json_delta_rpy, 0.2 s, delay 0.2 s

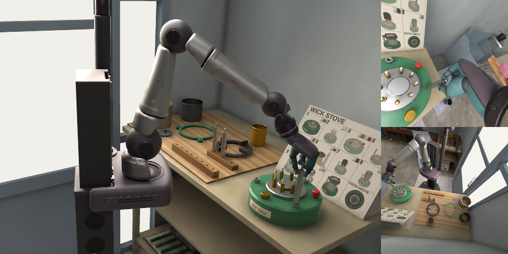R 528 -184 197, 0 1 -100, 84 -54 -1, 3, tips 19 34 124, 18 60 126, 6 45 63, -10 41 57, -22 42 51. Base. Camera -97 -1204 776, 23 90 -37, 97 -22 6

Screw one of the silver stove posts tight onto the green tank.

{"arm": {"position": {"x": -0.6, "y": -0.2, "z": 0.1}, "rotation": {"roll": -0.3, "pitch": -0.2, "yaw": -22.4}, "grip": 0.00}}
